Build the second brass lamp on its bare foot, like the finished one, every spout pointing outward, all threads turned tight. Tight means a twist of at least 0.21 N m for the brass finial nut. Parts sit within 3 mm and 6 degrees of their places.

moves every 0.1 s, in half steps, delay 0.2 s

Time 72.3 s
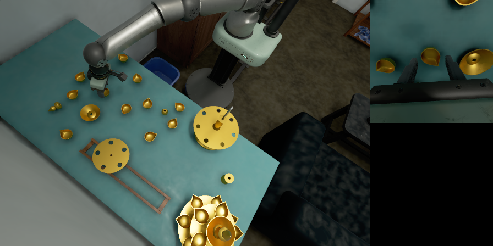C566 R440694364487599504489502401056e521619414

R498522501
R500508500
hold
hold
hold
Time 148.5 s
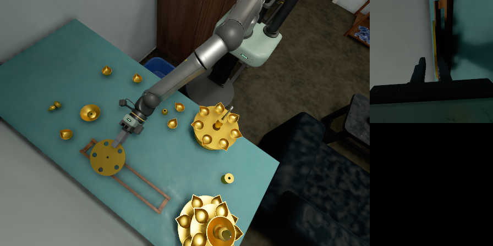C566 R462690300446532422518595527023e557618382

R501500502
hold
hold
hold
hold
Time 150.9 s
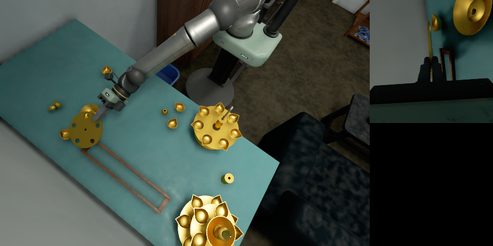C566 R442680323436543436530590530004e548605391

R436492571500516500500
R435490573498516501500
R440490569500516503500
R448492560501514502500
R459492549500510500500
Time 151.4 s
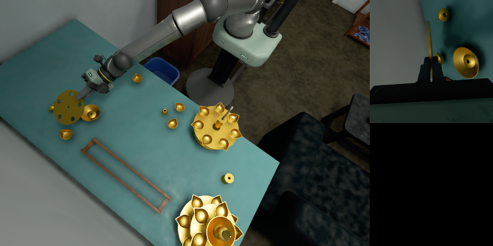C566 R422678345427544448536590525004e539605398

R470494536498508501500
R480494523
R492496509498502501500
hold
hold
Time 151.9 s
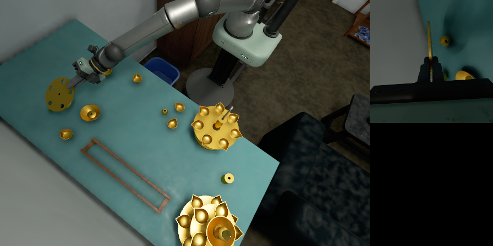C566 R413677355423545454539589523004e534606403

hold
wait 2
R499496498
R499494498500500503500
hold
hold
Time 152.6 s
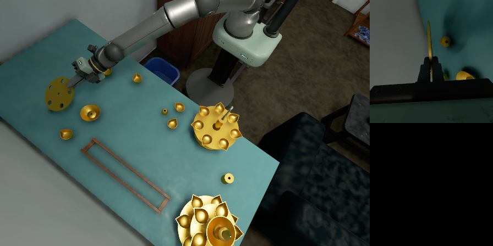C566 R412677355423545455539589523004e533605404

hold
R500506500
R498514501
R498524501
R501526502
R504522502
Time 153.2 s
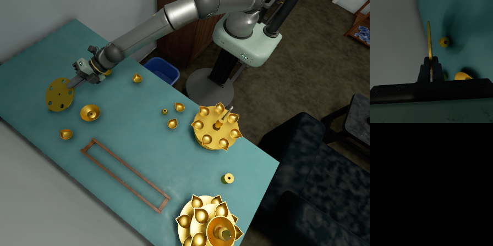C566 R412679355423545455539589523004e533607403

R508510504
R513504507
R517500509
R524496515
R533498520
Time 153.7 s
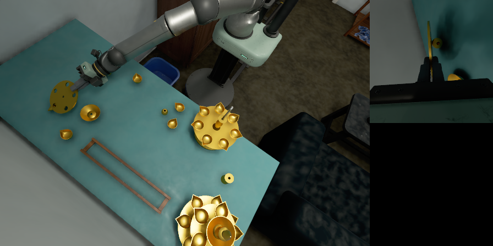C566 R414684356423545455539589523004e534610401

R540500522
R543502527
R546500528
R546500528
R546502528
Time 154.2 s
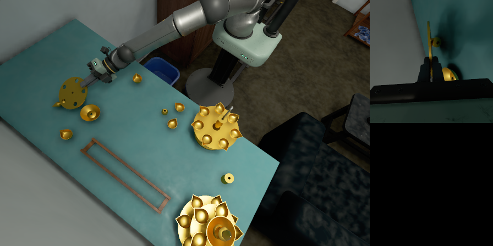C566 R423684362422543454537590522004e542605396

R546502528
R545500529
R545500526
R545500526
R545500526
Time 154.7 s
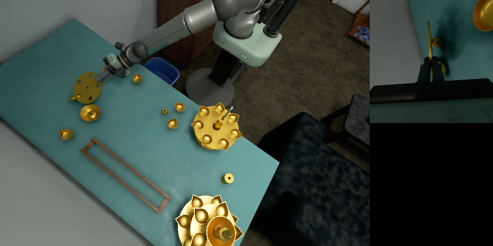C566 R436684370422544455538590522004e550598394

R545500526
R545500526
R545500526e523480497
R545500526e523482497
R545500526e522482499
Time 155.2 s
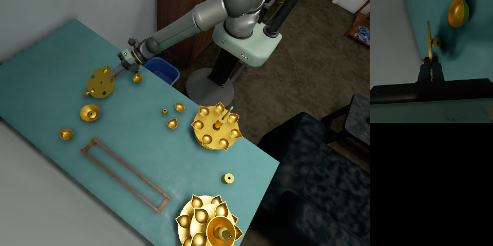C566 R449684377422544455538590522004e556593392

R545500526e520484500
R538500524e517486499
R533502520e513492497
R524504515498500501500e508502494
R514508509496500505500e504512489
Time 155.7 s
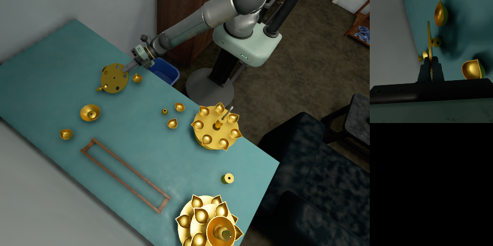C566 R461684384422544455538590523004e562589392

R511512504494500509500e501526484
R508514504493500510500e498534481
R508516504493500510500
R508516504493500510500
R506514505494500509500
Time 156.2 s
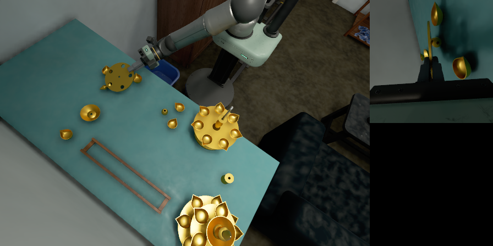C566 R466686387419535453531594518004e563595388

R506510505494498509500
R505502504496500505500
R503494500
R500492500500500500500
R498492501
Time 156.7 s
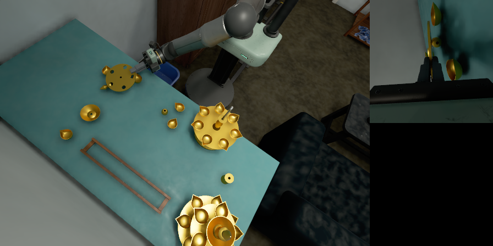C566 R467689388416524451521597512004e561604384

hold
hold
hold
R502492499
R502486499
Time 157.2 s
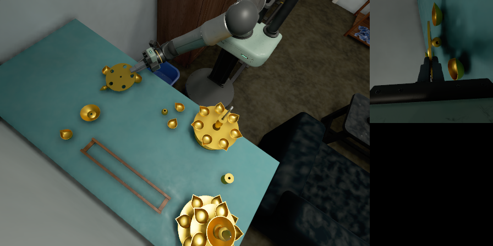C566 R467688388417525451522597513004e562602385

R496482495
R493478490
R487474477498502501500
R480476465500502500500
R471480449502502499500
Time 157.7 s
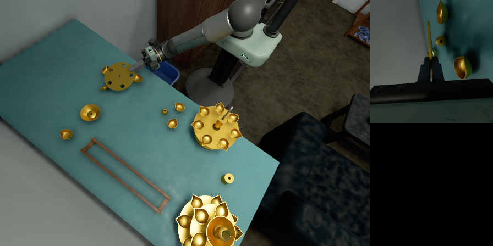C566 R466684386416525451522597513004e563599385

R464486440502504499500
R462490431500504497500
R460492428502502496500
R458492426502502496500
R457494427502504496500
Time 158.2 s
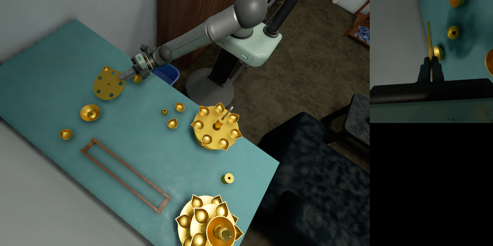C566 R457681370416530455527595514004e566596386

R458494426502504496500
R458492426502502496500
R458492426500502497500
R458494426500504497500
R458496426502504496500
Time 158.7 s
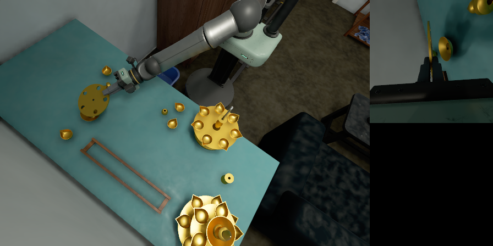C566 R445679350417537459533593517004e563599385

R458492426502502496500
R460492428500502497500
R460494432500504497500
R468494442500502497500
R473494452502500499500
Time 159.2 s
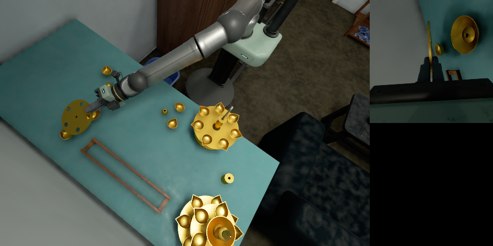C566 R433678329418543463539590518004e556611384

R480494467500500500500
R489498479
hold
R499496496
R500496500
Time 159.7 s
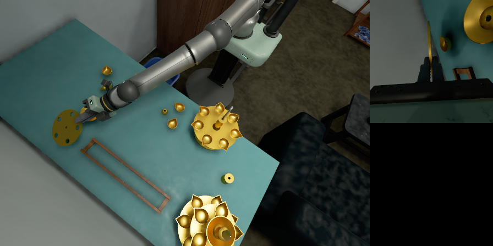C566 R427678319419546465542589518004e548623386

hold
R500498500
R500504500
R500514500500502503500
R500522500
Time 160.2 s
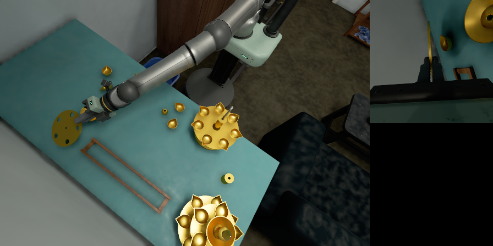C566 R427678319419546464542589518004e548623386

R502524499
R502520503
R507514502
R511504504
R516500508
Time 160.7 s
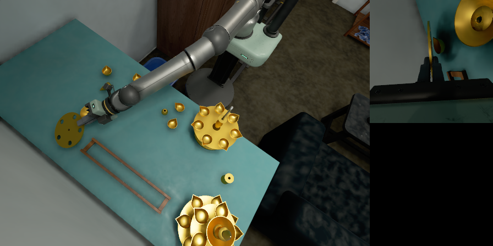C566 R427684319418546465542589518004e548628385

R521498511
R526498511
R531498514
R538498516
R534498514
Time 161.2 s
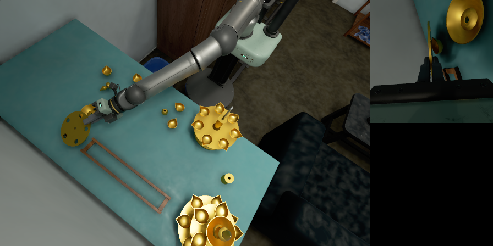C566 R432685321418545465541589518004e554624382

R524500512498500504500
R516506508496500508500
R511510504496500511500
R508512504495502514500
R508512504494500515500
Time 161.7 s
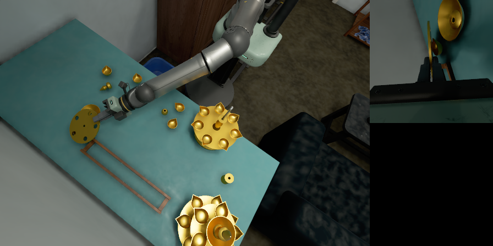C566 R440686325416541464538591516004e563621378

R508512504494500515500
R506510505494500515500
R508508501495500514500
R506504501494500512500
R503498500496500508500
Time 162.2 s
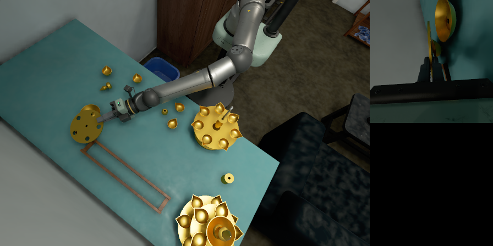C566 R442690326412528462525596511004e572636374

R501492502
R501490502
R501492502500500503500
hold
hold
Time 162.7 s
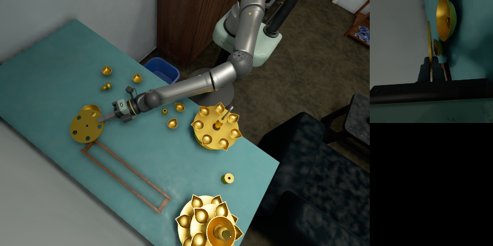C566 R443689326411524462522597509004e575641373

hold
R500492500
R500486500
R506476501500498503500
R511464501498494504500
R521450501498488504500
